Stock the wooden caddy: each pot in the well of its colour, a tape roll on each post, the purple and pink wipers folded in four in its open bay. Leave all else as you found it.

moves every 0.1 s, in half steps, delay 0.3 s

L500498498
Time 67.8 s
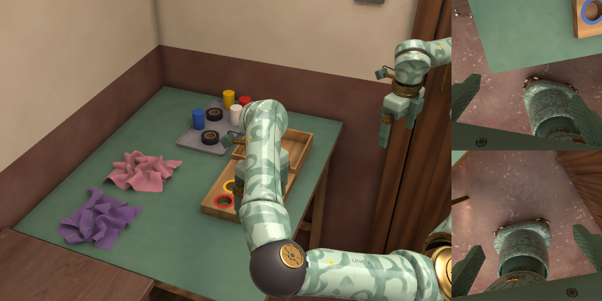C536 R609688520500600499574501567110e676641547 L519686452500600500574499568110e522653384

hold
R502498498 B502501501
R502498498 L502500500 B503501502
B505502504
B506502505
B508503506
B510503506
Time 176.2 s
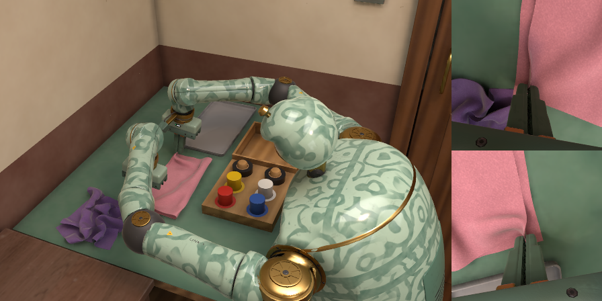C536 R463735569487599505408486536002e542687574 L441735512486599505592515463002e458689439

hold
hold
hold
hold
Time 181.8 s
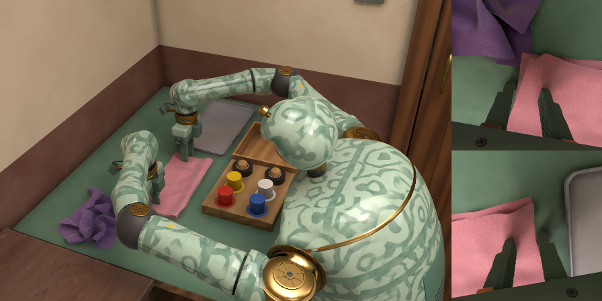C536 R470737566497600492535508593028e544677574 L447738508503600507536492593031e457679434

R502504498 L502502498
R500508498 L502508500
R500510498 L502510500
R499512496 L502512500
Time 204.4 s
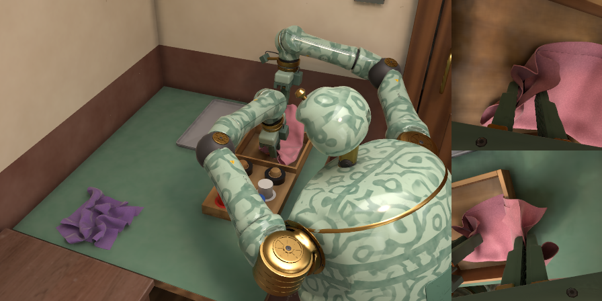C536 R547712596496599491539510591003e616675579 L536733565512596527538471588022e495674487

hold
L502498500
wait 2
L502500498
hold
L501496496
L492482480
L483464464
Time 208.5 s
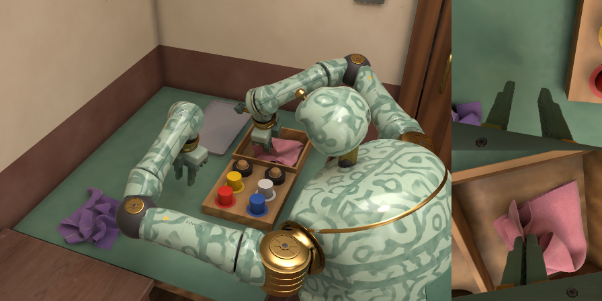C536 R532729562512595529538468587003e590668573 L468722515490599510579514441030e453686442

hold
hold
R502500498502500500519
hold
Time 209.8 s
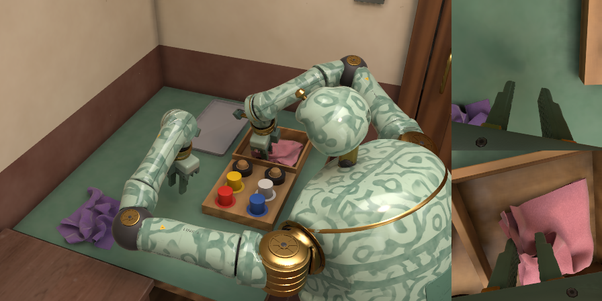C536 R531731561513594530537467587022e589669573 L465723512489599510574515435030e453687440

R498494491489500506500
R497490493489500506500
R497470493
R498450491
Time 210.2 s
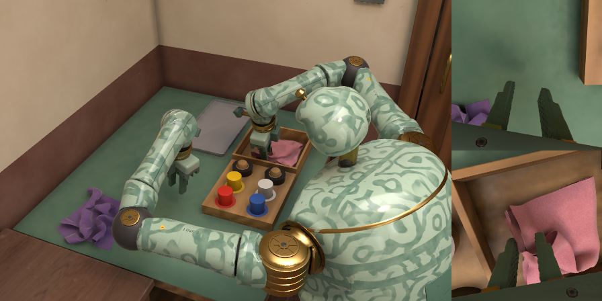C536 R530730559510597523538475589022e591670573 L465723512489599510574515435030e453687440

R498440491e502468490
R499442494498500500500
R501464496498500500500
hold
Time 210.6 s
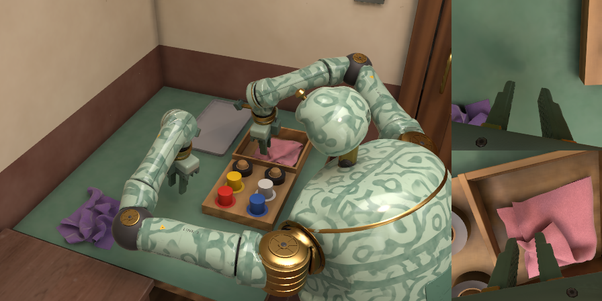C536 R530723558508598519539479590022e593667573 L465723512489599510574515435030e453687440

hold
hold
hold
R501506525493500505478
R503516552484500509500
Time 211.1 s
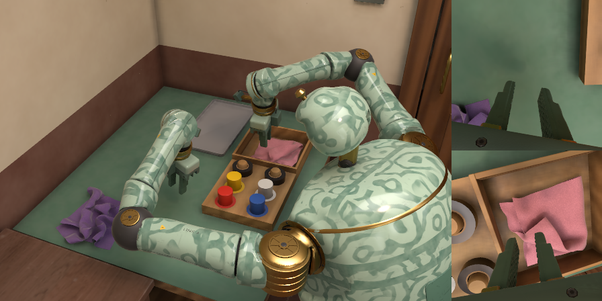C536 R530717557508598518538480590022e593663572 L465723512489599510574515435030e453687440

R505526575475500511500
R505532573475500511500
R504544550484500507500
R504554521493500505500
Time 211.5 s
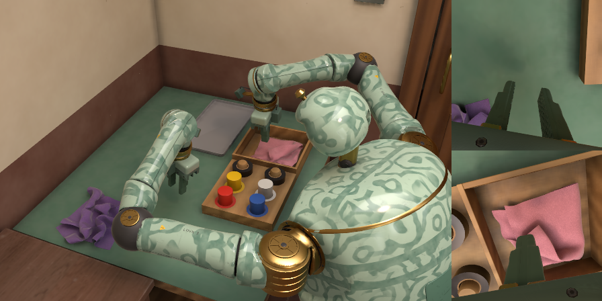C536 R530720566503600508539492592000e599671576 L465723513489599510574515435030e453687440

R515546489
R532530464
R552512439
R565500422
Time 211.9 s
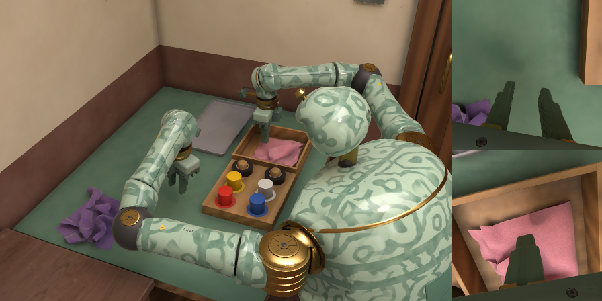C536 R532730572500600500539500592000e603680579 L465723512489599510574515435030e453687440

R571490413500500498500
R564482417
R522458454
R475436495
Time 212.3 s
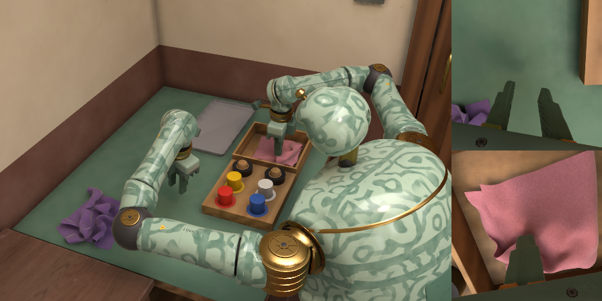C536 R542732560499600501539500592000e610679579 L465723512489599510574515435030e453687440

R434434523
R418448532
R422460529
R440470522
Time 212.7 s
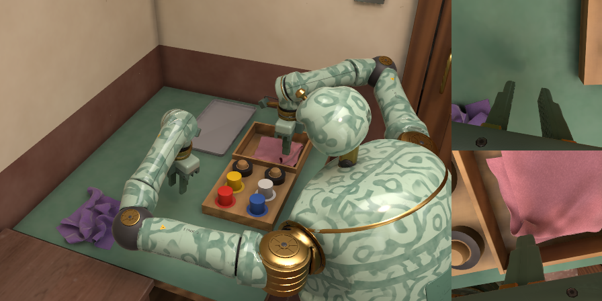C536 R543722553500600500539500592000e612673578 L465723512489599510574515435030e453687440

R469482512
R489494504
hold
hold
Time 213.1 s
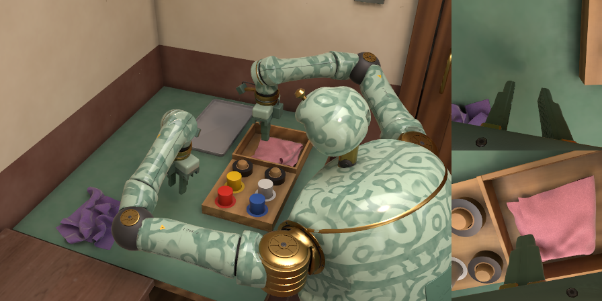C536 R528715559501600500539500592000e598668575 L465723512489599510574515435030e453687440

R520522504504500491500e501514504
R538546506508498483500e503520507
R542562505508498481500
R535562501505500485500
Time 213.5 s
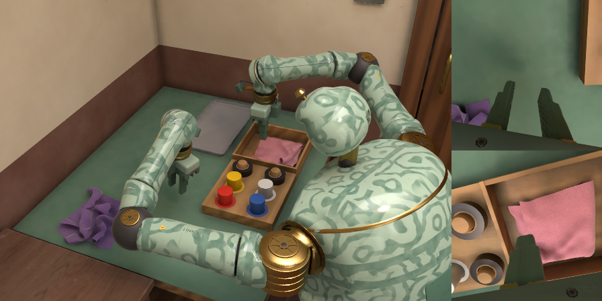C536 R528715559501600500539499592000e598668575 L465723512489599510574515435030e453687440

R526556495504500491500
R523548486501500496500
R531528478499500496500
R539508469497500495500
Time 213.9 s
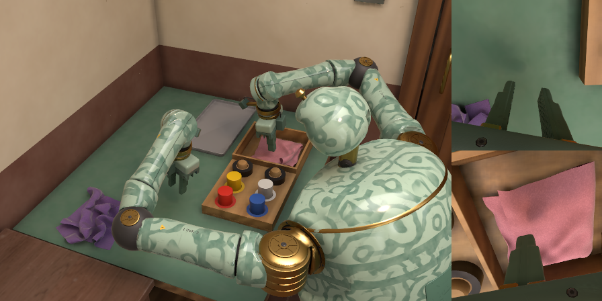C536 R536728560513599505538490592000e598672576 L465723512489599510574515435030e453687440

R542498464497500495500
R542496466499500496500
R537494469499500496500
R532488474
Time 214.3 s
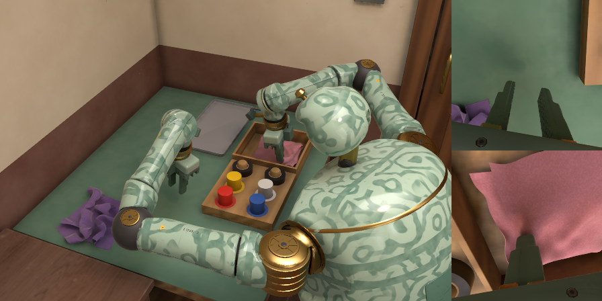C536 R543733554516599504538490592000e602674577 L465723512489599510574515435030e453687440

R519464486
R503438496
R471424512502500502500
R446424523503500505500
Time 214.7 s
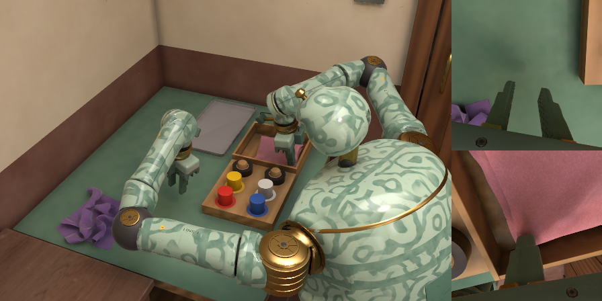C536 R550729549517598504537490592000e605670577 L465723512489599510574515435030e453687440

R441440527503500505500
R450458522501500504500
R471478512501500504500e482502498
Re494506501
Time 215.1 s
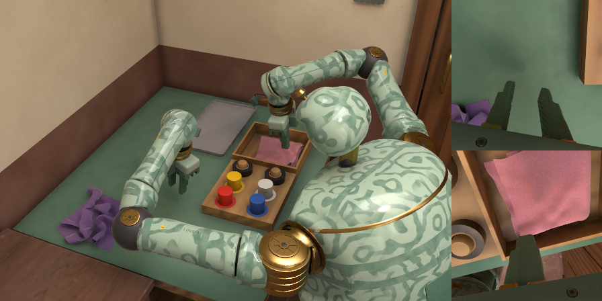C536 R541715553515599505538490592000e601662573 L465723512489599510574515435030e453687440

hold
R502498500
R500498500500498500530
R488498498500490500500
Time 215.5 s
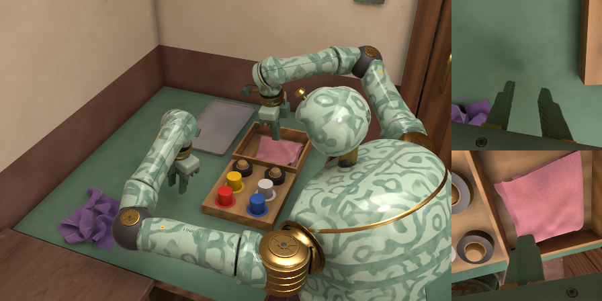C536 R537712555513599505538490592000e599662573 L465723512489599510574515435030e453687440

R475498493502480502500
R463498490501472504500
R455498489501466504500
R451496488501462504500
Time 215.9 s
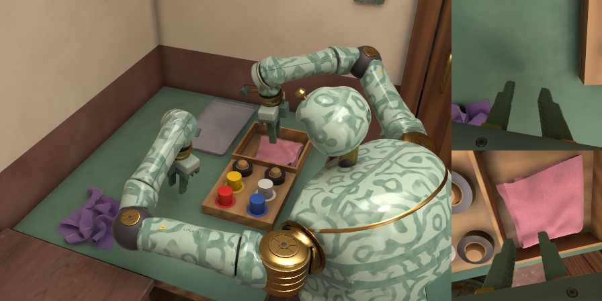C536 R535712555513599506534490594030e598662573 L465723512489599510574515435030e453687440

R452496486501462504500
R453496488501464504500
R451498488501462504500
R450498487501462504500
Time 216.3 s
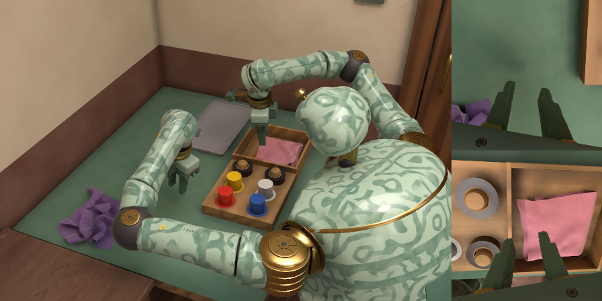C536 R526712552508599509510490599030e590664571 L465723512489599510574515435030e453687440

R452496486503462505500
R452498486503464505500e462530488
R452500486501464506500
R450508484501462506500
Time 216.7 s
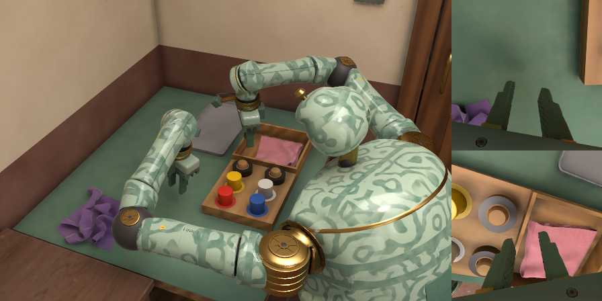C536 R516711550504599511483490598030e581668569 L465723512489599510574515435030e453687440

R451514482501462504500
R452522478501462504500
R450528473501462504500
R452530474503464507500
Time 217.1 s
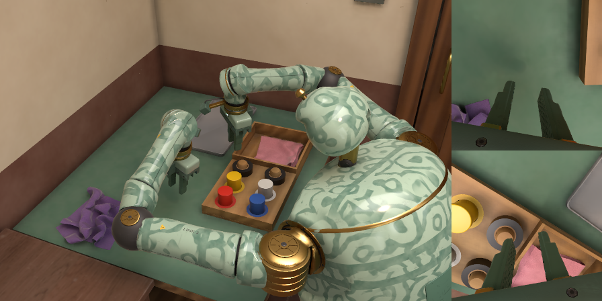C536 R504713547497599512455488588030e571676565 L465723512489599510574515435030e453687440

R453530472503464507500
R462526478501470504500
R471520482501478504500
R484510490502488502500
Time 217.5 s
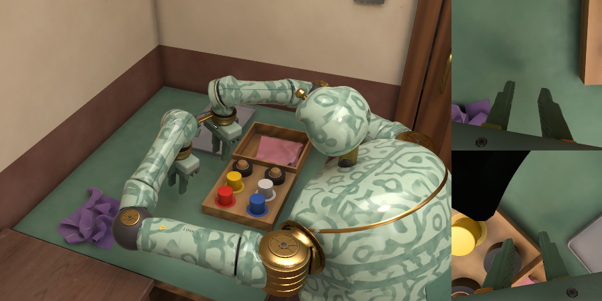C536 R494719542491599511433486573030e563685560 L465723512489599510574515435030e453687440

hold
hold
R502498498500500502500
hold
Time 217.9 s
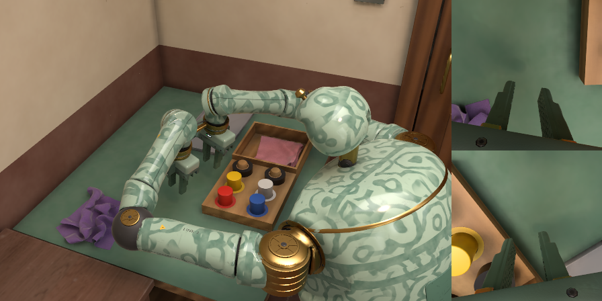C536 R490722539489599510426485565030e560688557 L465723512489599510574515435030e453687440

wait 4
R502498500
hold
hold
hold
B501500503
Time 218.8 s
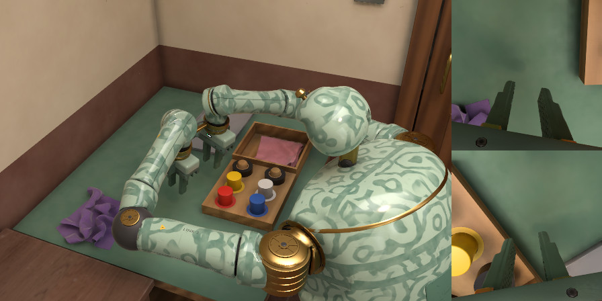C536 R490722539489599510426485565030e560689558 L465723512489599510574515435030e453687440

B503500515
B506501531
B510502547
R498498498 B512503558
B513503563
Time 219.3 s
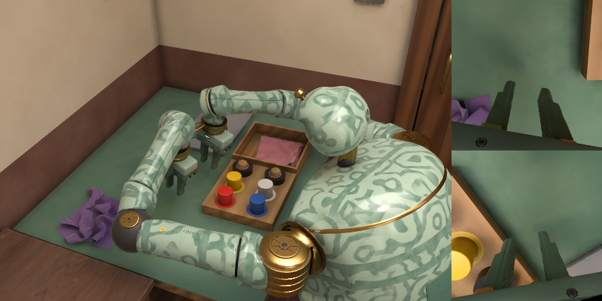C536 R487722537488599510424485563030e558689558 L463723509489599510576515437030e452687438

B513502564
B512502560
B510502550
B508502535
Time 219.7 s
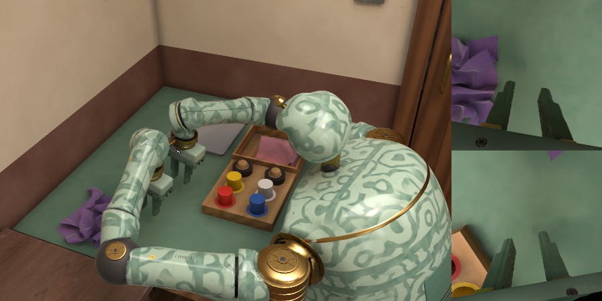C536 R466722520487599508415485550030e535689552 L447723488487599508585515450030e449687418

B504501519
hold
hold
hold
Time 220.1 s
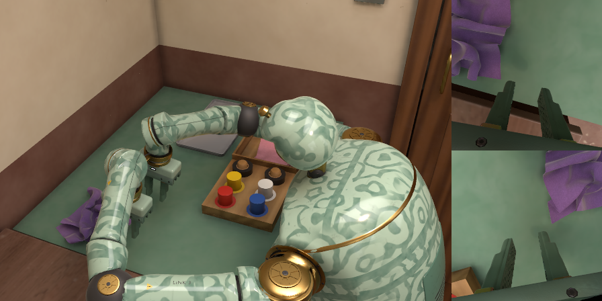C536 R452722503486599506409485538030e514688543 L438723470487599506591515462030e449687397

hold
R488510510498492498500 L485508503498500498500
R473520521497484493500 L468520508497500493500
R459534532498478489500 L449532512496500489500
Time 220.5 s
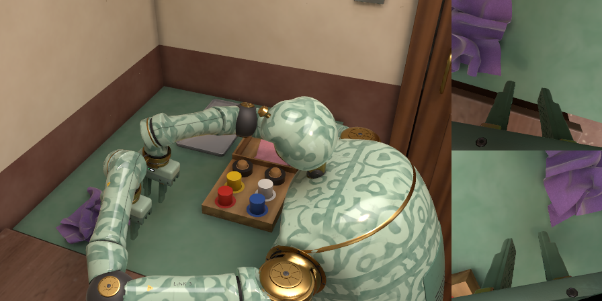C536 R452722503486599506409485538030e513689543 L438723470487599506591515462030e449687397

R452540535498474489500 L442536514496500489500
R459540532498476491500 L449536512496500491500
R470538524497482493500 L463536509497500493500
R485538515498490498500 L478534506
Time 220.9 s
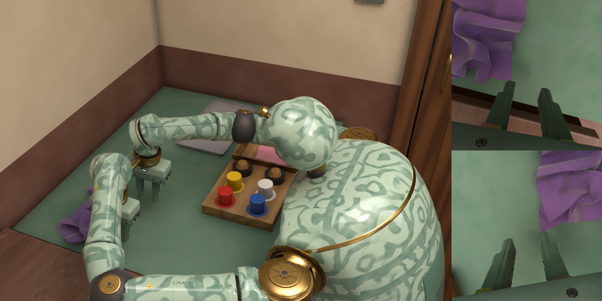C536 R446727508492600503404491527030e512692540 L430728472492600504592508461030e449690400

R492536507 L491534502
R498522502502498502500 L500520500
hold
L502498500
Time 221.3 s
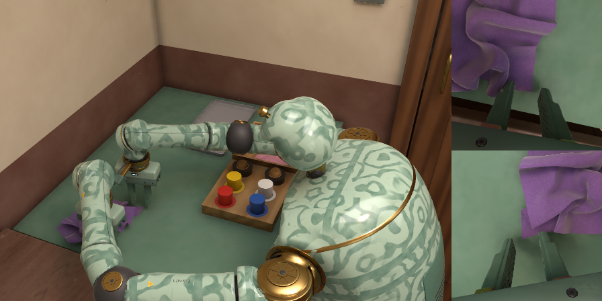C536 R441736513496600500401496517030e510698534 L423737473497600502592504461030e449696406

hold
hold
hold
hold
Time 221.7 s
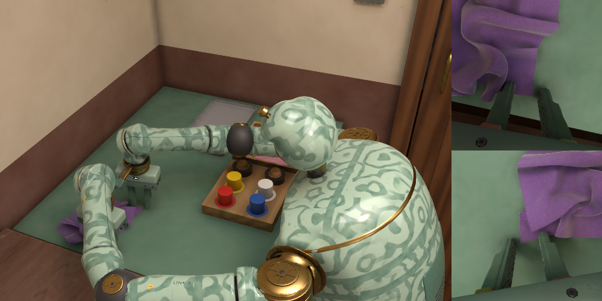C536 R441738513496600501401496516030e510699534 L423738473496600502592504461030e449697406

R500498498
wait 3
R502500498 L500500498
R502504498 L500504498
R500506500 L500508500
R500508500 L502508500
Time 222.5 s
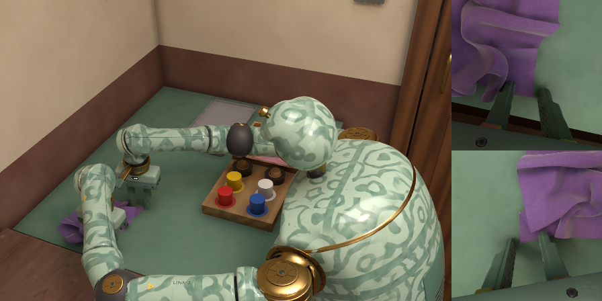C536 R441738513496600501401496516030e510699534 L423738473496600502592504461030e449697406

R500506498500500500470 L502510500500500500470
hold
R500504500 L500508500
hold
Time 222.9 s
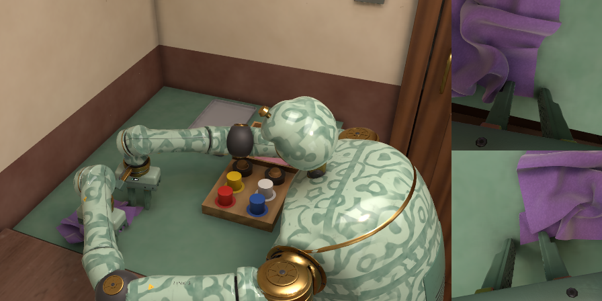C536 R441739513496600501401496516030e510699534 L423739473496600502592504461030e449697406

R500506502
hold
hold
R498508502
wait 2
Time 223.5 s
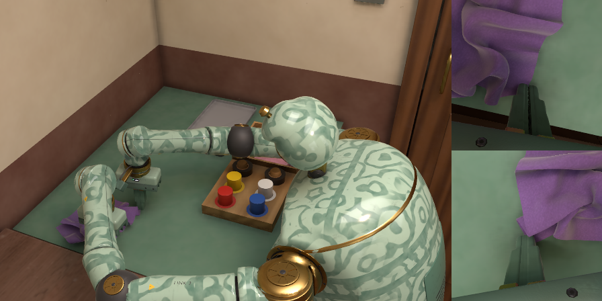C536 R441739512496600501401495516000e510700534 L423738473496600502592505461001e449697406

R498500500500508498500
R498498500499518496500
R498492500499528494500
R504480499499532494530
R522464490499524496500
R544456483498514498500
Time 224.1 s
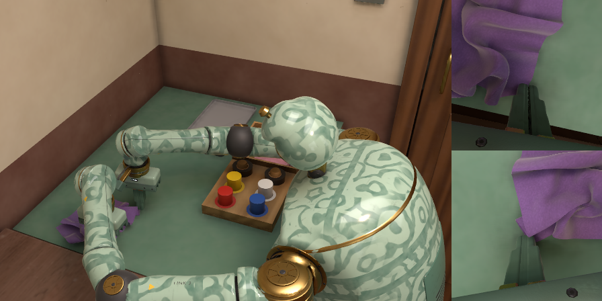C536 R441739512498600500403498524000e509698532 L423738473496600502592504461001e449697406

R551456480
R544464483500502498500
R527480489
hold
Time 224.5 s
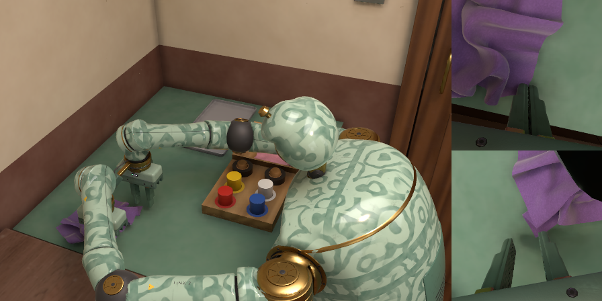C536 R445732510499600500408499538030e510695536 L423738473496600502592504461001e449697406

hold
hold
hold
hold
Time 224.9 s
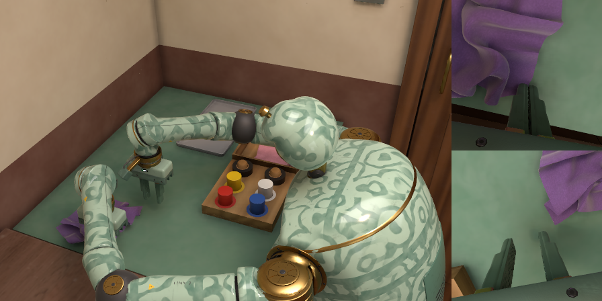C536 R451728508500600501408500539030e512692540 L423738473496600502592504461001e449697406

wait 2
R486506507500490500500
R473510513500480502500
R462514517501472504500
R457516518501470506500
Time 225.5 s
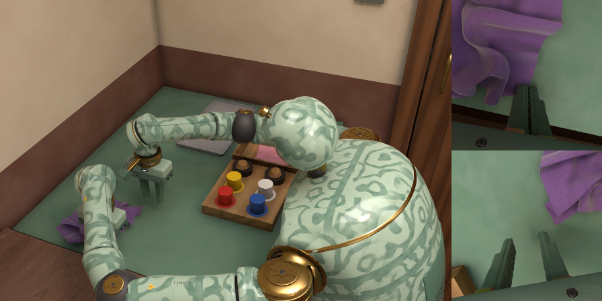C536 R450728509500600500407500537030e512692540 L423738473496600502592504461001e449697406

R459520518501470504500
R466526515501476504500
R478532508501484504500
R491536504
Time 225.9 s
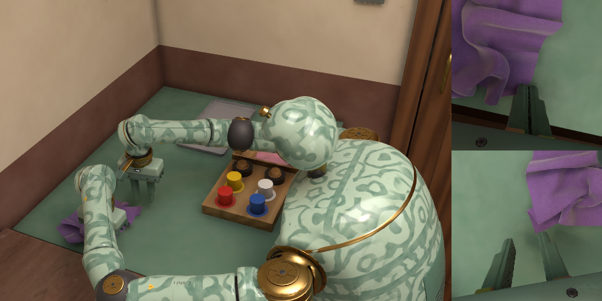C536 R442731512498600500401498517030e509695533 L423738473496600502592504461001e449697406

R498524502502498502500
hold
hold
R498502500
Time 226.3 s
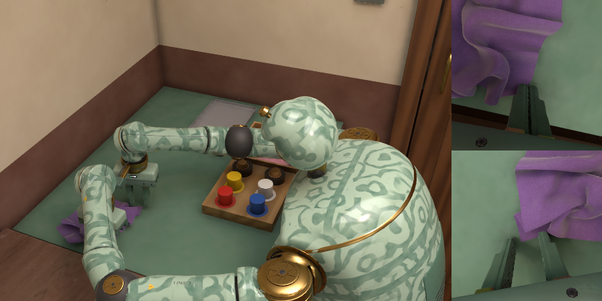C536 R440738513497600500401497510030e509699532 L423738473496600502592504461001e449697406

R498506500
R498508498
R500510500
R500510500500500500470
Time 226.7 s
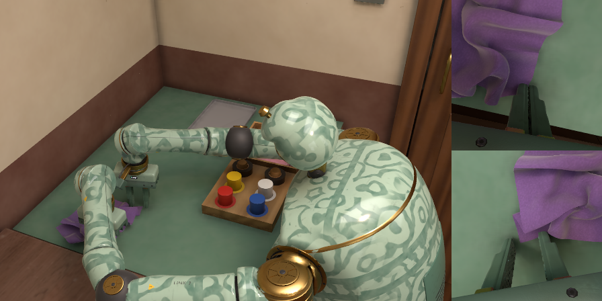C536 R440738513496600500401496510030e509699532 L423738473496600502592504461001e449697406

hold
hold
R498510502
hold
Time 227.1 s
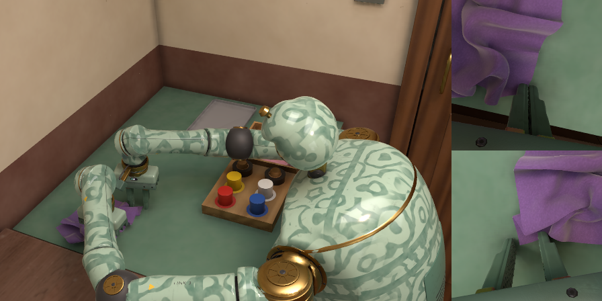C536 R440739513496600500401496510000e509700532 L423738473496600502592505461001e450697406

hold
R500490500500502500530 L501490496498500500529
R507472497500506500500 L508472493500500502500
R520458490501516504500 L520460490501500504500
R536458483503526507500 L534460483503500507500
R543464480503530507500 L539466480503500507500
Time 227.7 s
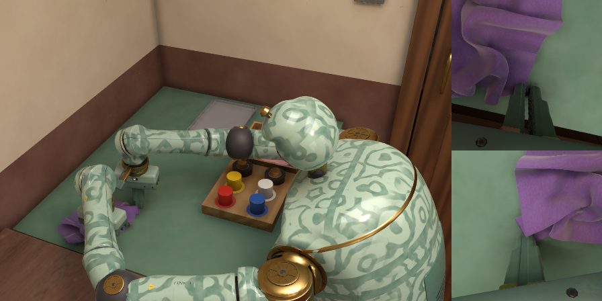C536 R440739513497600500401497510007e509700532 L423738473496600502592504461022e449697406

R541470480501530506500 L537470479503500507500
R536474485501524504500 L534474483503500505500
R527480489500518502500 L527478487501500504500
R516490493500510502500 L514490493
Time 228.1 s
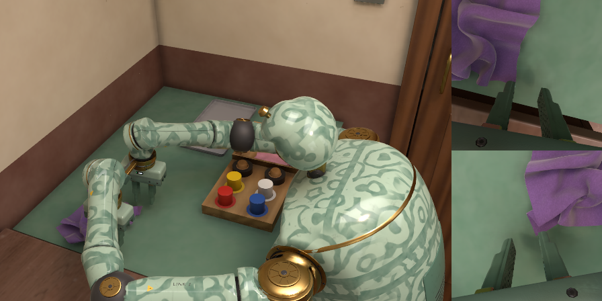C536 R446730510492600503404491528030e512696541 L430730470491600504592509461030e449691398

R505496497500504500500 L505496497
hold
hold
hold
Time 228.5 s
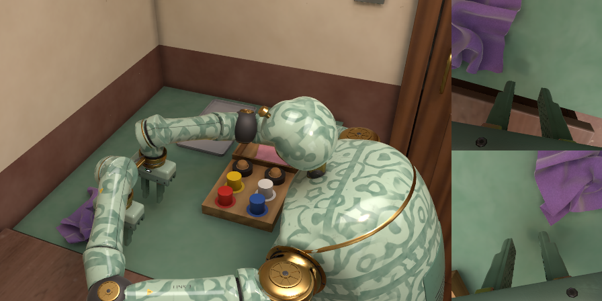C536 R451727508489599505408488538030e514694543 L434726468488599505591512461030e449689396

hold
R502498498
R504498499
hold
hold
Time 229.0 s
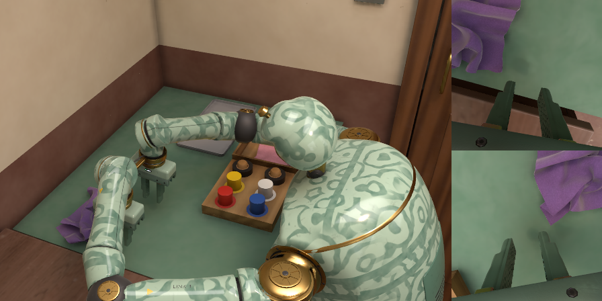C536 R451727508490599505408489538030e513693543 L434726468489599505591512461030e449689396

hold
R493504503498492498500 L491504504500500498500
R482508507498482498500 L482508508499500496500
R473514511499472496500 L473514513497500493500
R469516512499468494500 L468516516497500493500
